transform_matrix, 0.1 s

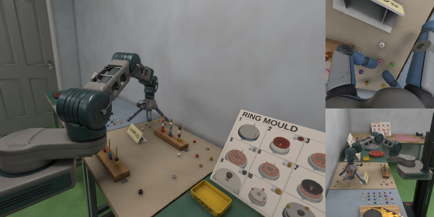R 635 184 42, -1 0 -100, 52 86 0, 23, tips 0 -21 127, 124 0 138, 0 21 127, -124 0 138. Base. Camera 80 -560 442, 64 71 -31, 76 -65 7
matrix: -0.856 0.516 -0.011 0.635 0.516 0.856 0.002 0.184 0.011 -0.004 -1.000 0.042; gripper: 0.023; thumb: 0.000 -0.021 0.127; index: 0.124 0.000 0.138; middle: 0.000 0.021 0.127; ring: -0.124 0.000 0.138
base: 0.000 0.000 0.000

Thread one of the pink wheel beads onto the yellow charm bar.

matrix: -0.868 0.497 0.001 0.651 0.497 0.868 0.002 0.188 0.000 0.003 -1.000 0.032; index: 0.124 0.000 0.139
